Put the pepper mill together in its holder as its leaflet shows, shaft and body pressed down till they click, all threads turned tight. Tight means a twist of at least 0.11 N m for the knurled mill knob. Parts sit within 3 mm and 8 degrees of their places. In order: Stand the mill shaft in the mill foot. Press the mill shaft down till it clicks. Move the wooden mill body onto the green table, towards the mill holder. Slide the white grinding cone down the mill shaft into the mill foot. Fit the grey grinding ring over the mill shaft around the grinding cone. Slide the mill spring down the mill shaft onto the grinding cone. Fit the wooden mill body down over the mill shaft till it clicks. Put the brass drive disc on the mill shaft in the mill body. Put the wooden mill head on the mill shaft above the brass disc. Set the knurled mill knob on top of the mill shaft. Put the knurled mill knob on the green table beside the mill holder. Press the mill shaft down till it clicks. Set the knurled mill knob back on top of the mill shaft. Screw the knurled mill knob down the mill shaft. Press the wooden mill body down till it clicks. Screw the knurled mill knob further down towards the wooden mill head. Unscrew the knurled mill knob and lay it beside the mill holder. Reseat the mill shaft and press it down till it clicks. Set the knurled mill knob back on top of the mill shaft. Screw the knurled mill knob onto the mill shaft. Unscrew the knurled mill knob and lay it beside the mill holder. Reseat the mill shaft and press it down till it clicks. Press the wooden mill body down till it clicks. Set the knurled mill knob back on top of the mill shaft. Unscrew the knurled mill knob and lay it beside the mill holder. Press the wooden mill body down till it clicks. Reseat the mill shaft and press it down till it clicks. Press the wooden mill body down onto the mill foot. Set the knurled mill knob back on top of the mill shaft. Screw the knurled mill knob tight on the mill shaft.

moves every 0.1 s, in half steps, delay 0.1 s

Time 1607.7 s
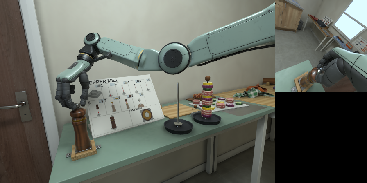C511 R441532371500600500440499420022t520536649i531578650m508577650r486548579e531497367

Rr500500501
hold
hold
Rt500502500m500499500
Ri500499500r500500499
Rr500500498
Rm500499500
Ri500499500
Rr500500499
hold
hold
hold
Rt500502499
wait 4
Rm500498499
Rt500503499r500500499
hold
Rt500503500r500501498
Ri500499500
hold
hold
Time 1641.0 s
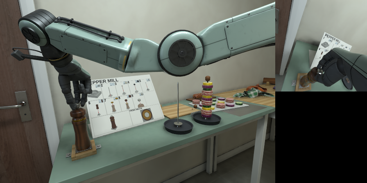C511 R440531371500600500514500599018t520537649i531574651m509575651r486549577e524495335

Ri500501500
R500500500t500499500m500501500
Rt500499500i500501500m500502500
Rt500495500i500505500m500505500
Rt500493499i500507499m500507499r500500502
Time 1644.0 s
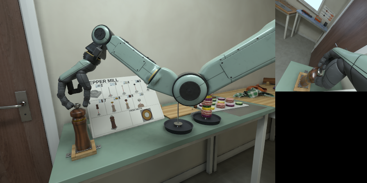C511 R441531371500600502403500477036t520528649i531583650m508584650r487548580e538518358

R498500501497432500500
R500500500497436500500
R500500500497440500500
R498500501497448500500
R500498500497460500500
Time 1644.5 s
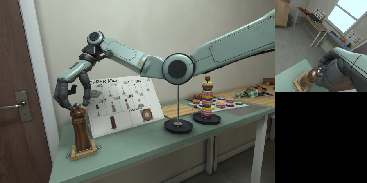C511 R440532371500600500430500429036t520528649i531583650m508584650r487548580e534505365

hold
R501498502500496500500
R501500502
hold
hold
hold
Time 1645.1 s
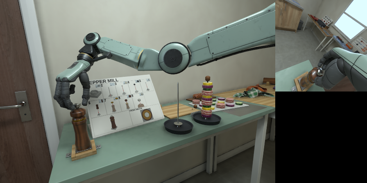C511 R441532372500600500440500420036t520528649i531583650m508584650r487548580e531497367

hold
hold
hold
R500502500
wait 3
Rt500504500i500497500m500497500
Rt500503499i500499500m500499500
Rt500504499i500499500m500499500r500500498
Rt500502500i500498500m500498500r500500501
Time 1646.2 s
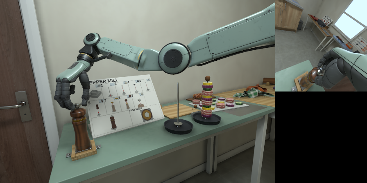C511 R441532372500600500440500420030t520532649i531581650m508581650r487548579e531497367

Rt500502500i500499500m500499500r500500499
Rr500500499
Rt499500500i500499500m500499500r500500501
Rt500501500r500501500
Rt500499500r500500501
hold
Rt500499500
hold
Rt500501500
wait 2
Rt500502500i500498500m500498500
Rt500501500i500499500m501500500
Rt499500500
Rt499500500m500499500
Ri500499500m500499500r500500499
Rt500499500i499500500m499500500r500500501
Rt501500500i500499500m500499500
Rt500501500r500500501
Rt500501500
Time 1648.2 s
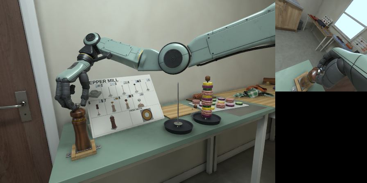C511 R441532372500600500440500420024t519534648i531578650m508578650r487548580e531497367

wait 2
Rt500502500i500499500m500499500
Rt500501500r500500499
Rt500499500
Rt500501500
Rt500501500r500500499
Rt500499500r500500501
Rt500500501r500500501
Rt500501500
Rt500501500
Rt500502500i500498500m500498500
Rt500502500i500499500m500499500r500500499
Rt500501500
Rt500502500
Rr500500499
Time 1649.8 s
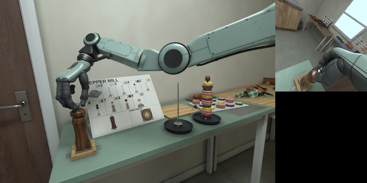C511 R441532372500600500440500420019t520537649i531575650m508575650r487548578e531497367

Ri500499500m500499500
Rt500502499r500500499
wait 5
Rr500500499
hold
hold
Ri500499500
Rt500503500r500500499
hold
Rm500499499r500501499
Rr500501499
Ri499498499
Rm500499500
hold
hold
Rt500504499m500498500r500500499
Rt500505498m500498499r500500498
R499498498t500506498i500497499m500497499r500500497
hold
Rr500501498
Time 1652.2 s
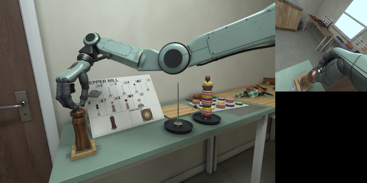C511 R440532371500600500440500420017t519538649i531574649m508574649r487550573e531497367

R500496500i500498500
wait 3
Rt501508498i499496499m500497499r500500498
Rt501509498m500496499r500501497
R500496500
Rr500501498
Rr500500498
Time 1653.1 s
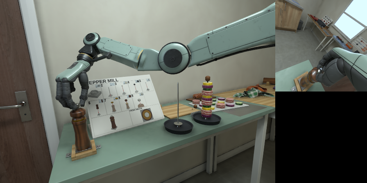C511 R440532372500600500440500420017t520538649i531574650m508574650r486552569e531496367

hold
Rr500500499
hold
Rt501510498i499495499m499495498
R500494500t501515496i499493498m499493497
hold
R500494500t501516495i499491497m500492497
R502492499
R503490500500502500500
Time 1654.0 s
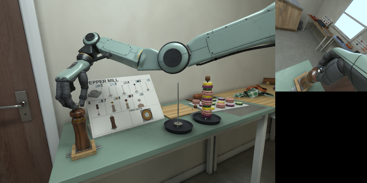C511 R440532372500600500440500420016t520539649i531574650m508574650r487551567e531496367

R503490500500506500500
R502490499500522500500
R502492499500540500500
R502494499500552500500
R503494497500560500500
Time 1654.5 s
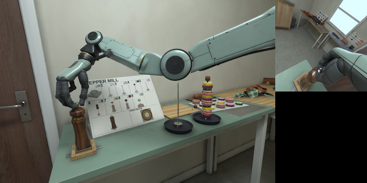C511 R440531372500600500423500436015t519539649i531573650m508574650r487551567e535507364

R503494497500564500500
R502494499502570499500
R502494499502578499500
R502494496503582500500
R502494499503584500500
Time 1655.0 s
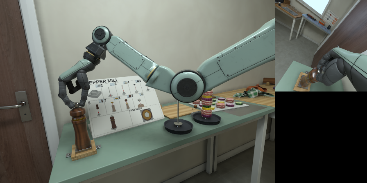C511 R441531371500600499400500491016t519539649i531573650m508574650r486551567e539520356

R502494499502586499500t503516495m499491496
R500494497502588499500
R500494497502586499500
R500494497503584497500
R502494499503584497500
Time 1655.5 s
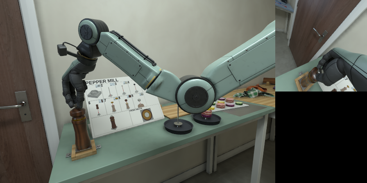C511 R441531371499600498432501573015t520539649i531573650m507574650r486551567e535520341

R502492499503578497500
R500492500503566497500
R499492498502560499500
R502492499502558499500
R502492499502550499500
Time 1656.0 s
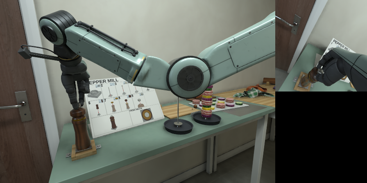C511 R440531371500600499493501600015t520539649i531574650m507574650r486551567e526503335

R502492499500542500500
R503492500500528500500
R503492500500512500500
hold
hold
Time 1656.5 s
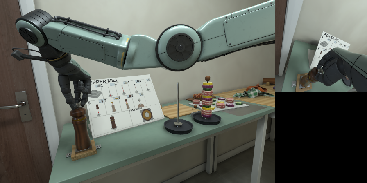C511 R440531371500600500520500598015t520539649i531574650m507574650r486551567e523492335

hold
R503494500500496500500
R503496500500492500500
R502496499500492500500
R502498499500494500500
